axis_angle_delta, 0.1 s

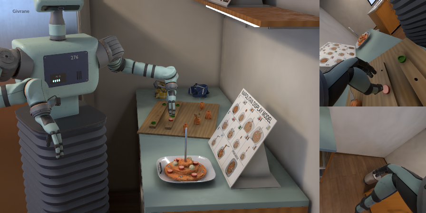R 419 -203 216, 0 0 -100, 100 0 0, 81, tips 13 -10 103, 18 89 104, 3 90 105. L 37 566 75, 1 -1 -100, -89 46 -1, 30, tips 13 -18 105, 18 -60 106, 3 -60 106. Base. Camera 1555 -618 752, -76 56 -32, 59 81 0

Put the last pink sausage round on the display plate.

right position: 0.0 0.0 0.0; thumb: 0.0 0.0 0.0; index: 0.0 0.0 0.0
left position: -1.6 1.3 -0.9; rotation: 0.48 0.65 -0.59 0.8; gripper: 3.0; thumb: 0.0 0.0 0.0; index: 0.0 0.0 0.0; middle: 0.0 0.0 0.0
base: 0.0 0.0 0.0
